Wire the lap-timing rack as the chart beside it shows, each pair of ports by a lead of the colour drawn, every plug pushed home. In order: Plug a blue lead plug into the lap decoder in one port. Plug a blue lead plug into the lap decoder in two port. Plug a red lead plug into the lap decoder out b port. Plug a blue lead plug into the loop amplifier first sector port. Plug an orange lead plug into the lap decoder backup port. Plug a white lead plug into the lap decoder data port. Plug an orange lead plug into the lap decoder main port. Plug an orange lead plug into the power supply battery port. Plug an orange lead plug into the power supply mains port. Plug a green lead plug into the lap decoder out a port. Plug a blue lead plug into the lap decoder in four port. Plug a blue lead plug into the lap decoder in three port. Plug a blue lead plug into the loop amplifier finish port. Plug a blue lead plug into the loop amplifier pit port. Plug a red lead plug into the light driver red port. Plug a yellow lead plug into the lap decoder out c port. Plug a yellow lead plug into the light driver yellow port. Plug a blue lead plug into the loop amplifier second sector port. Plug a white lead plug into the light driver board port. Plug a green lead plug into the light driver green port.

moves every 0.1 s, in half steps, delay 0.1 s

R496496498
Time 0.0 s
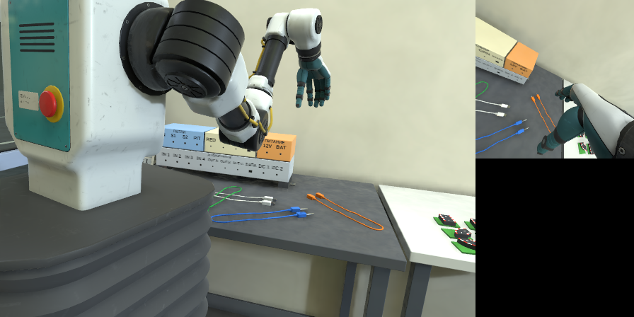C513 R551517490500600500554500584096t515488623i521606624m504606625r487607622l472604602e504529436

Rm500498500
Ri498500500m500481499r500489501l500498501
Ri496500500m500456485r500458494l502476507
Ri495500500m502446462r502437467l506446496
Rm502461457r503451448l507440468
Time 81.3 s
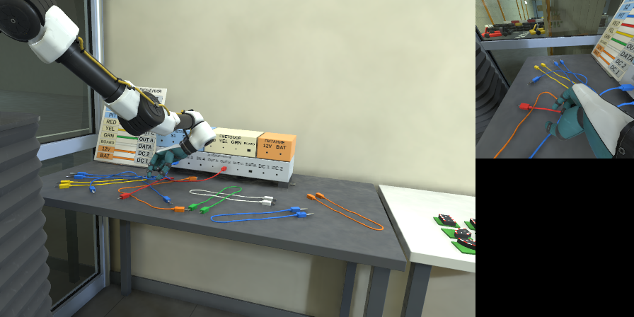C513 R434588528465578449418500557016t515525625i515569626m506544574r490540566l478539559e437529473

B483475526
B480471531
B478468534
B477466536
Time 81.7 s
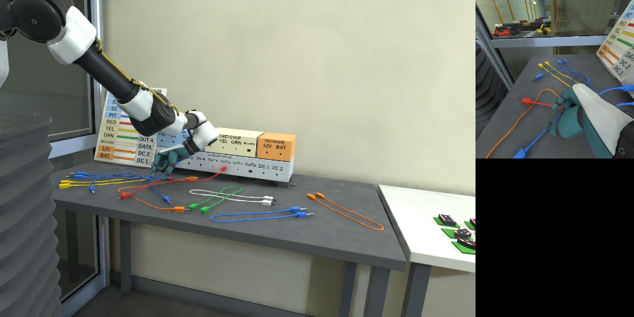C513 R438588528469578446413500550016t515525625i515569626m506544574r490540566l478539559e444529474

B476465537
B475464539
B476465538
B477466536
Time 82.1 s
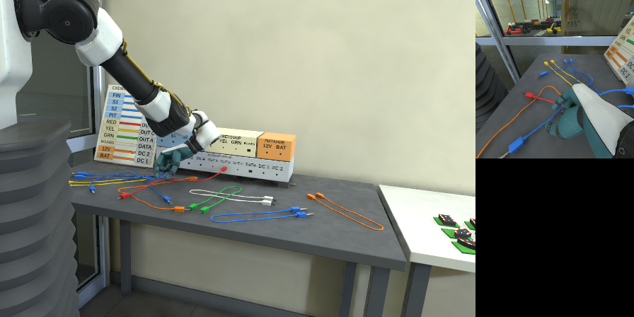C513 R441588528474578443409500541016t515525625i515569626m506544574r490540566l478539559e453529476

B478468534
B480471531
B483475527
B486480522
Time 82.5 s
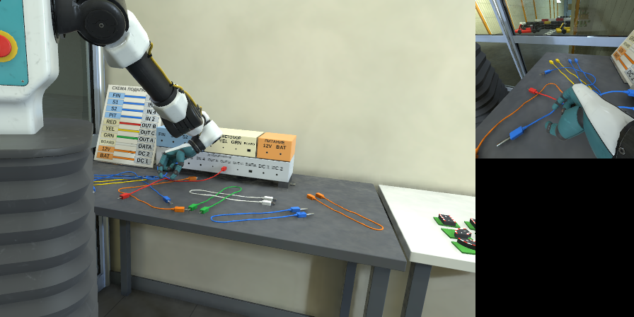C513 R445588529481578441405500531016t515525625i515569626m506544574r490540566l478539559e462530478

B489484517
B493490511
B497495505
B497497504
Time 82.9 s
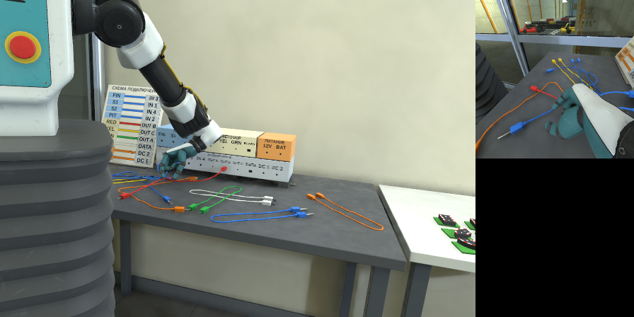C513 R447588530483578440404500526016t515525625i515569626m506544574r490540566l478539559e466530480

B492495509
B485491517
B479486524
B473482530
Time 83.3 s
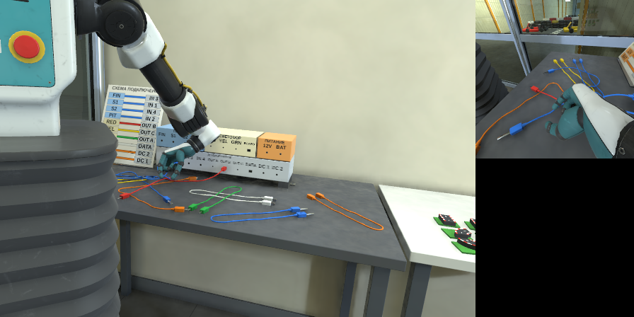C513 R445588530486578439403500523016t515525625i515569626m506544574r490540566l478539559e467530480

R505496496 B469479535
B465476540
B463474543
B461473545
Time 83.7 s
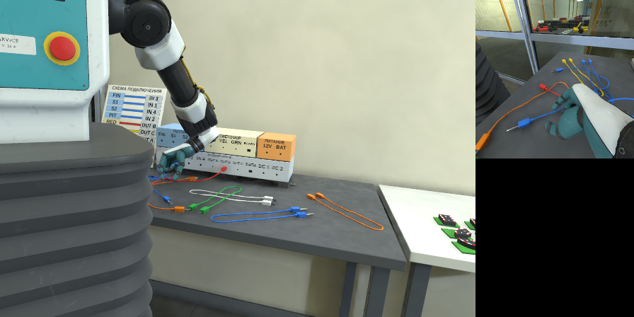C513 R447588526492578438401500512016t515525625i515569626m506544574r490540566l478539559e472529479

B461473545
B463475543
B465476541
B469478536
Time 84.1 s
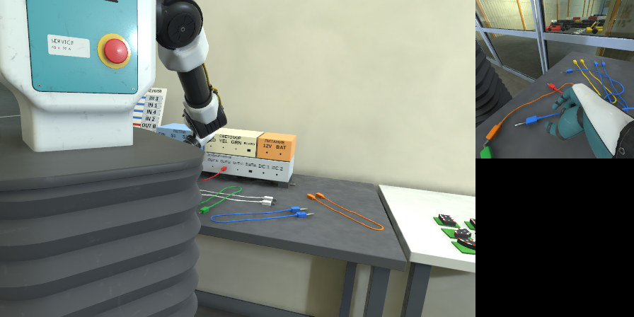C513 R447588521500578438400500499016t515525625i515569626m506544574r490540566l478539559e479529478

B473481531
B478486525
B485490518
B491494510
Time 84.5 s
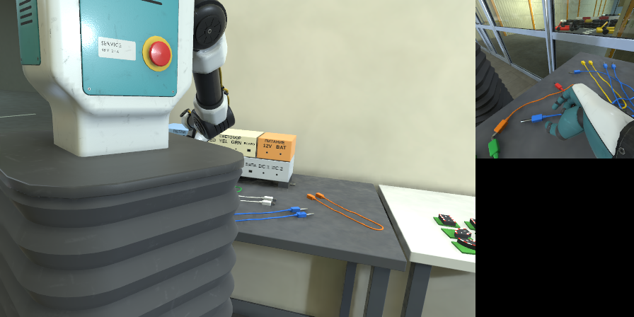C513 R448588518505578438400500491016t515525625i515569626m506544574r490540566l478539559e483529478

hold
hold
hold
hold
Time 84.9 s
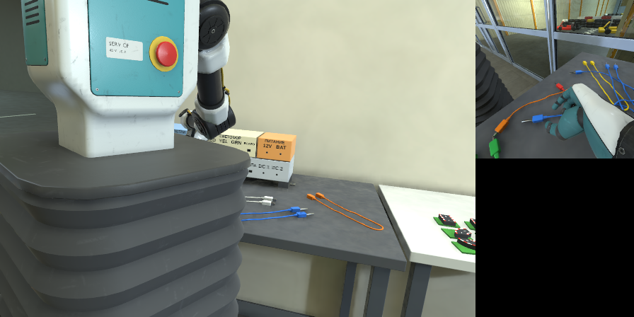C513 R448588518506578438401500490016t515525625i515569626m506544574r490540566l478539559e484530478

hold
hold
hold
hold
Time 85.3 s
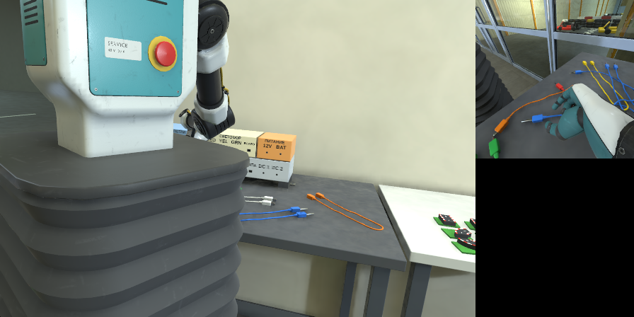C513 R448588518506578438401500490016t515525625i515569626m506544574r490540566l478539559e484529479

hold
R500506479500494500500
R499518463500486500500
R500524454502482501500
R499524459502484501500
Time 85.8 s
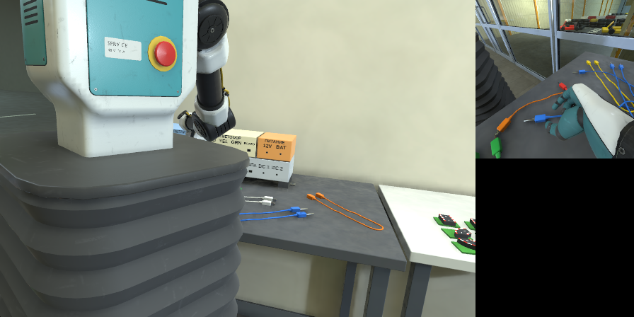C513 R448590516508578438401500487016t515525625i515569626m506544574r490540566l478539559e485531477

R500526466
R501526478
R502526488
R501520494
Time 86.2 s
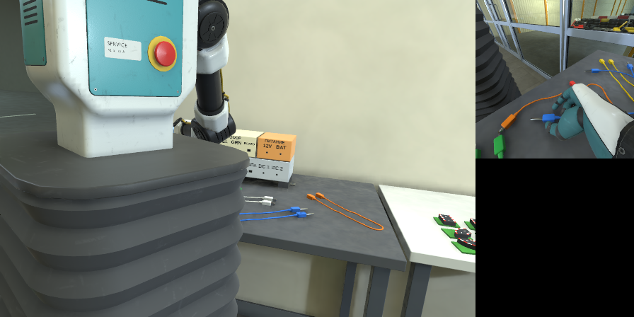C513 R448597508513579440402500478016t515525625i515569626m506544574r490540566l478539559e485535473

R499508497
R499500497
hold
hold
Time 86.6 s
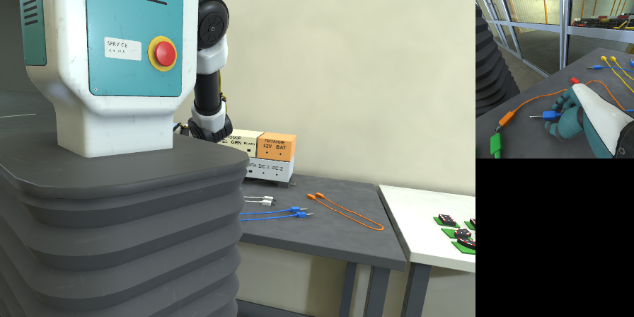C513 R448600508513579440402500478016t516525625i515569626m506544574r490540566l478539559e483535473

Rt499505500i500494500
hold
Rt499506500i500493500
Rt499505500i501493500
Rt499505500i501493500
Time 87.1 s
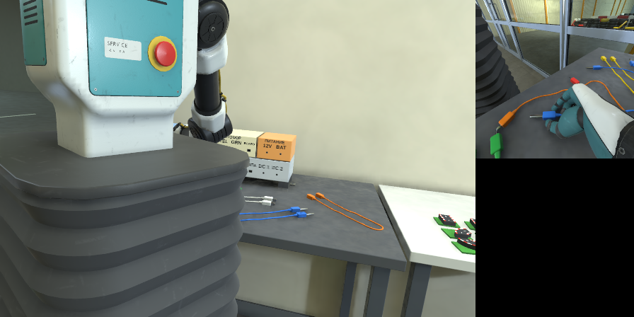C513 R448600508513579440402500478010t516529625i515564626m506544574r490540566l478539559e483535473

Rt499502499i500497499
Rt499508497i501492497m500500499r500500499
R500498496t500515495i502486495m500500497r500500497l501500497
Rt500514496i502488496
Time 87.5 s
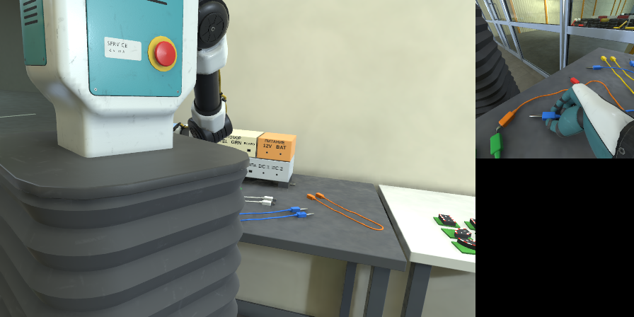C513 R448600508513579440402500478006t516531625i516559626m506544574r490540565l478539559e483535473

Rt500509498i501492498m500500497r500500497
Rm500500497r500500497l501500498
Rm500500497l501501498
Rt500510497i502490497m500500497r500500497l500500498
Rt500509497i502492497m500500497l500500498
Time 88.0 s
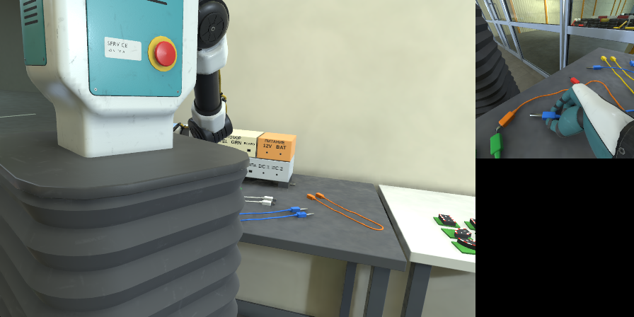C513 R448600508513579440402500478005t516532625i516559626m506544570r490540561l479539556e483535473

Ri501492497m500500497r500501497l500500498
R499482497t500512496i501489496m500500497l500501498
R496454498t500513496i501488496m500500497
R492436502i502487495r500501499l500501499
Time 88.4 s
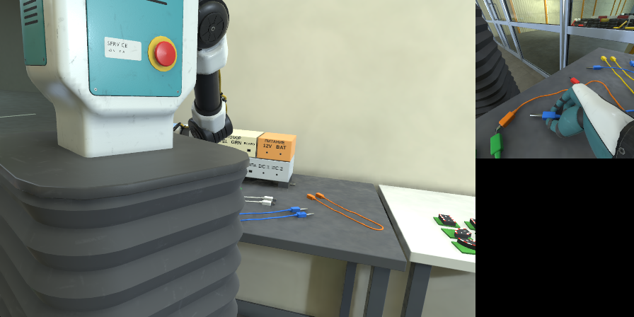C513 R448600508513579440402500478005t516532624i516559626m507544566r490540558l479540553e484535473

R482438508t501515496i503486495m500501498l500501499
R472450514500512500500t500513496i502487496r500501499
R462460520500532500500r500501499
R460466524500550500500t501513496r499501499
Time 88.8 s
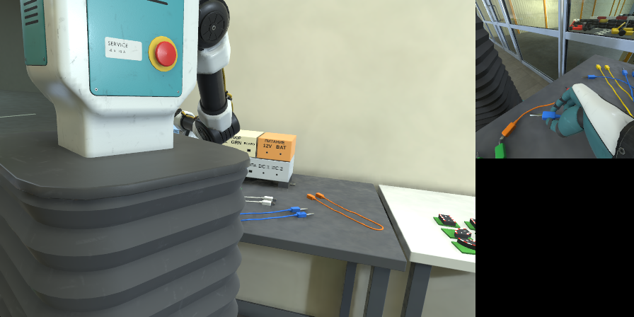C513 R444587510511579440402500481005t516532624i516559626m507545563r490541557l478541551e488534473

R462468525500558500500t501515496i503486495r499501499
R463468523500562500500t501517494i503483493
R462470520502562501500t501520493i503480492r500501500
R471472516502562501500t502523491i504478490
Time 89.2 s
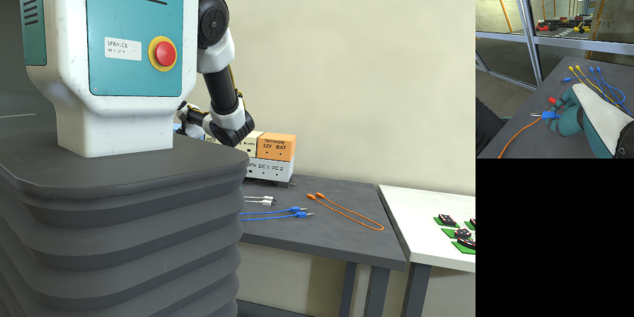C513 R435581516489579440402501520004t516533624i516559626m507545562r490542556l478542551e499533471

R485474510502562501500t502525490i505476489
R502474501502562501500t502528488i505473487
R515472492500562500500
R518476487500548500500
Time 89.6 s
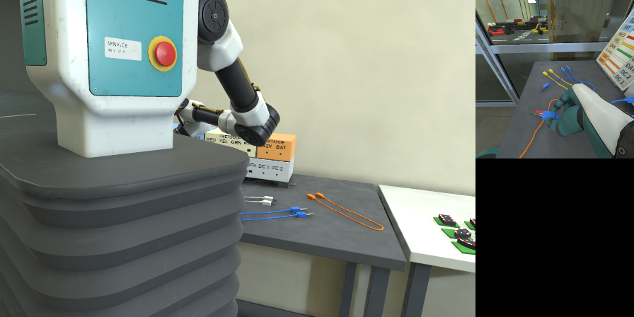C513 R431576519464580451420500560003t517533624i516558625m507545562r490543556l478542551e517529465

R507486490501524503500
Rt501524490i503476489
R496498500t501516495i502484494r500500499
Rt500512496i500488495
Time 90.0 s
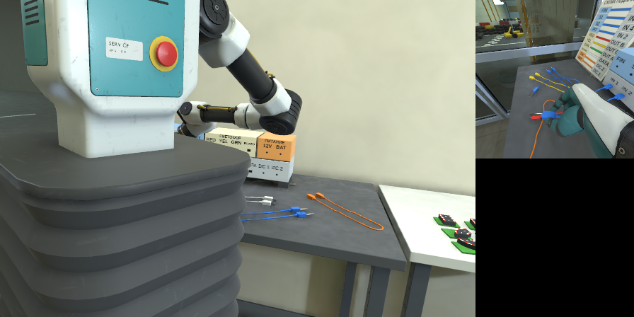C513 R433573518454579461435499576003t517533624i517558626m507545562r490543556l478542551e528522462

hold
Rt501513496 B505503496
Ri502487496 B514507488
B524512479
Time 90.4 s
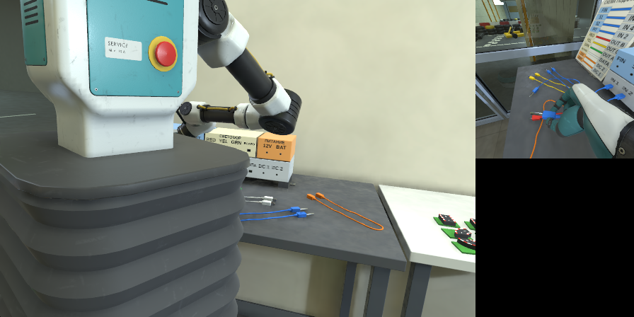C513 R433573518453579461435499576004t516533624i516559625m507545562r490543556l478541551e527522462

B533516472
B540519467
B545521463
B548522460
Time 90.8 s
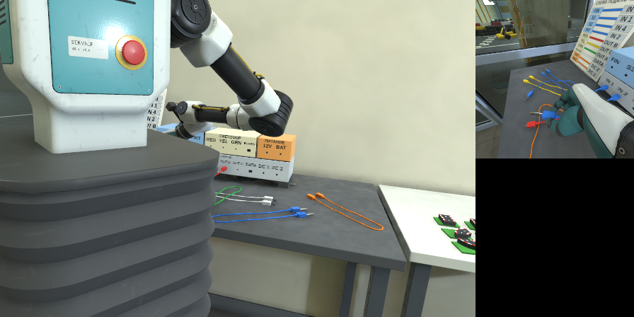C513 R430573524451579464441499581004t517533624i516559626m507545562r490543556l478541551e519523461

B548523459
B546522461
B543520464
B537517468
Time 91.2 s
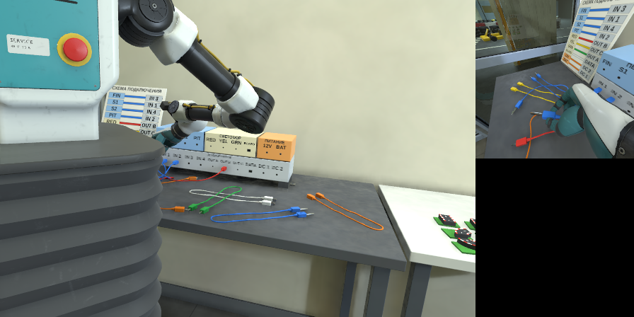C513 R426573533447579470451500587004t517533624i516559626m507545562r490543556l478541551e508522460

B528513476
B519509484
B510505492
B506505493
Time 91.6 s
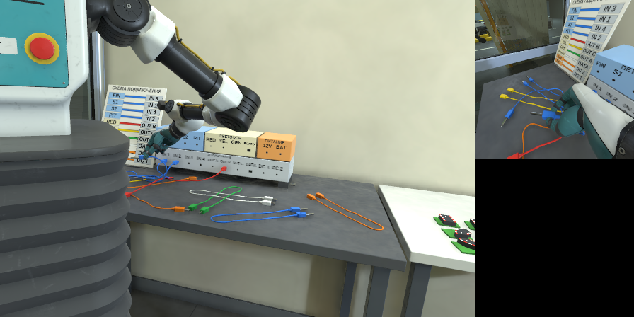C513 R424574540445580474457500590004t517533624i516559626m507545562r490543556l478541551e501521460

B512511487
B523521476
B533530466
B540535458
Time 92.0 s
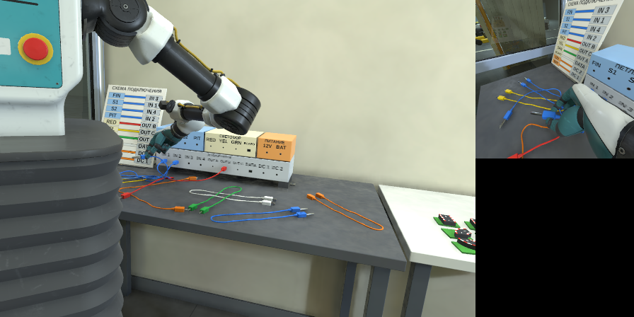C513 R425573539444579476460499592004t517533624i516559626m507545562r490543556l478541551e496522458

B546539453
B547540452
B545539454
B539534458
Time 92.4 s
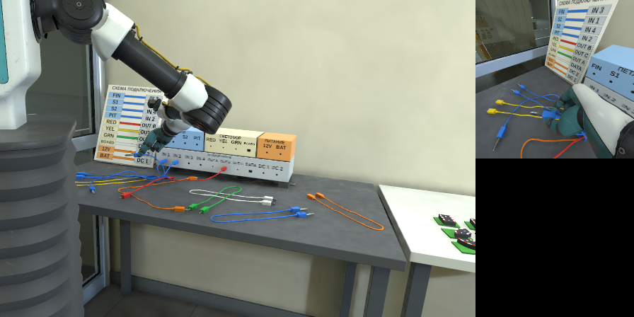C513 R418573545441580484474500596004t517533624i516559626m507545562r490543556l478541551e479522454

B532528466
B523520476
B512511487
hold
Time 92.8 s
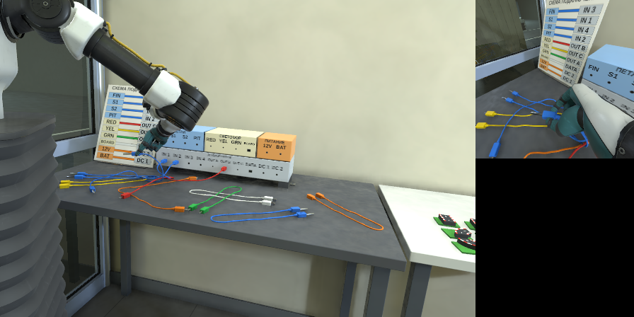C513 R415573550440580490483500599004t517533624i516559626m507545562r490543556l478541551e467521453

hold
hold
hold
Rt499512496
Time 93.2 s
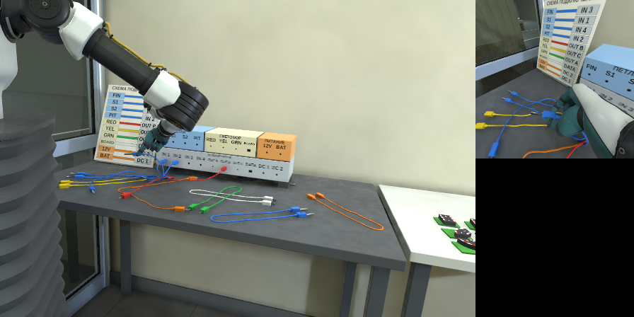C513 R416573549440579491484499599004t517533624i516559626m507545562r490543556l478541551e467521452

hold
hold
hold
hold
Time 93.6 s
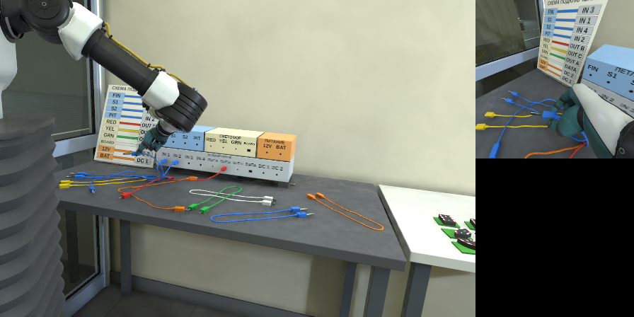C513 R415573550440579491484500599004t516533624i516559626m507545562r490543556l478541551e466522452

hold
R496490500499518497500
R494482499500538496500
R493476501500548496500t500514496i502485495
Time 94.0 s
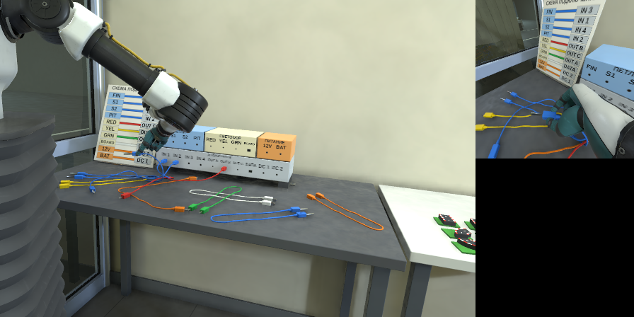C513 R415573550440580493489500599004t516533624i516559626m507545562r490543556l478541551e467521451

R494472511499550497500t501517494i503483493
R499472522499554497500t501520493i504480492
R506476535500558496500t501522492i504478491
R512478541498562495500t502525490i504476489
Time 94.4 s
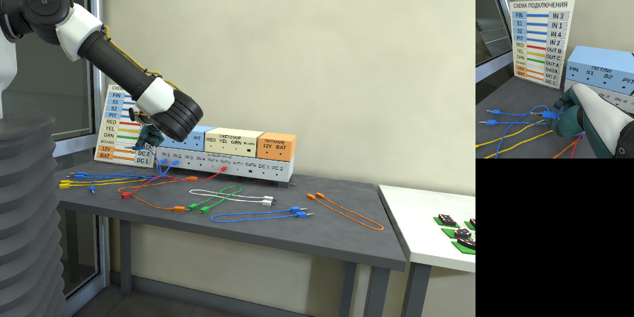C513 R415568553444581514524500597004t516533624i517558625m507545562r490543556l478541551e463528445

R516478538498562495500t503528489i503473487
R519478533497562496500
R521478520499564497500
R522480510498564499500
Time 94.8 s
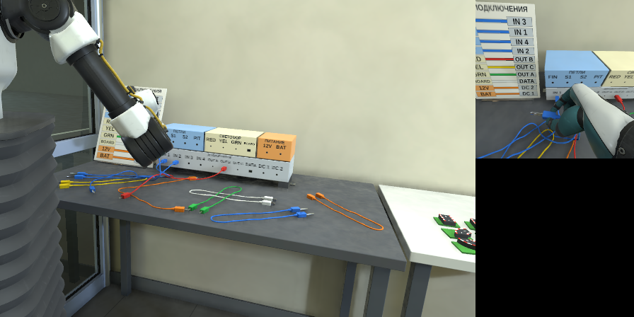C513 R420564561457583535564500577003t516533624i516558625m507545562r490543556l478541551e444545448

R527488501500564500500
R529494497502562501500
R529504493504562500500
R528512495506562501500
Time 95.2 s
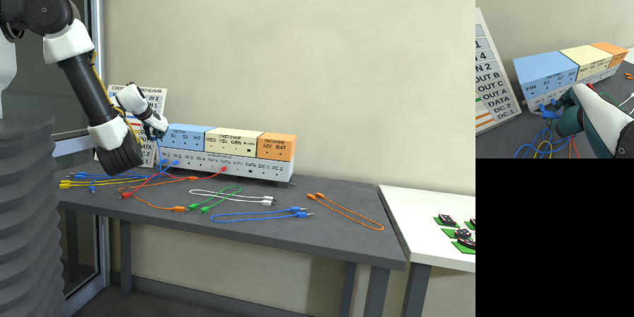C513 R426561562476583551591500542003t517533624i516558625m507545562r490543556l478541551e427553453

R524516511504562500500
R517516527500562500500
R513516539498562499500
R511514538498558499500
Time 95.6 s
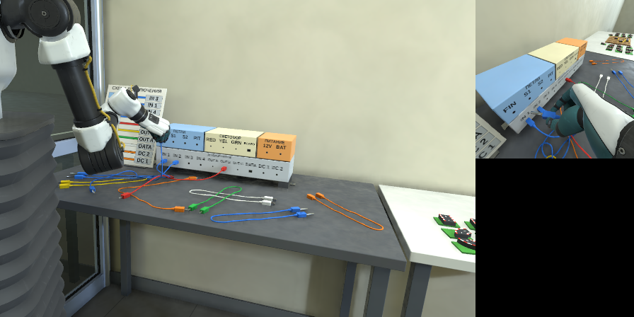C513 R433564565501581559600500498003t517533624i516558625m507545562r490543556l478541551e412555462

R507506522500536500500t502523491i504477490
Rt502521492i504480492
Rt501518493i503483493
Rt501512496i499487495
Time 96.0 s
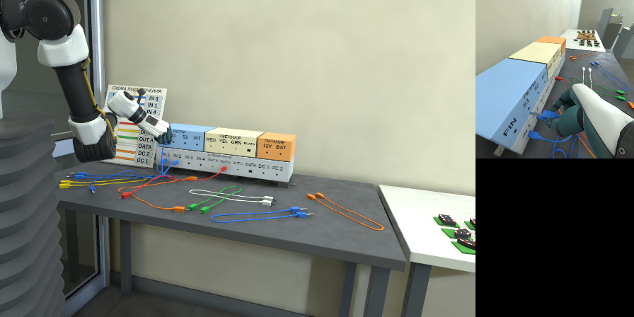C513 R436566570517581556596500471004t517533624i519558626m507545562r490543556l478541551e405551473

R498496499
Ri500488495
R498498499t501513496
R505502498497502501500
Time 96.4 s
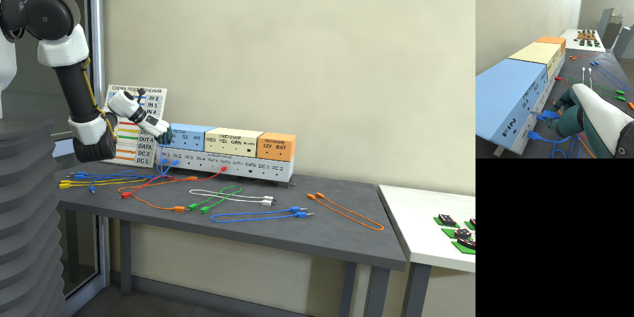C513 R436566570517581557596500471004t517532624i516558625m507545562r490543556l478541551e405551473

R513504500495504502500
R511502501
hold
hold
